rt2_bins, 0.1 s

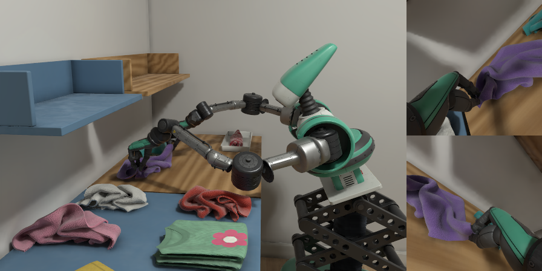R 723 -83 71, 24 -2 -97, 96 -11 24, 0, tips 13 38 125, 24 48 125, 5 49 125, -10 43 56, -22 42 51. L 788 177 60, 19 -4 -98, -95 25 -19, 0, tips 14 -39 125, 25 -52 126, 8 -53 126, -10 -43 56, -22 -42 51. Base. Camera 339 1505 511, 15 -96 -23, -99 -15 0

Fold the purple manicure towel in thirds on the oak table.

0 128 128 128 128 128 128 255 128 128 128 128 128 128 128 128 128 128 128 128 128 128 128 129 128 128 128 128 128 255 128 128 128 128 128 128 128 128 128 128 128 128 128 128 128 128 128 128
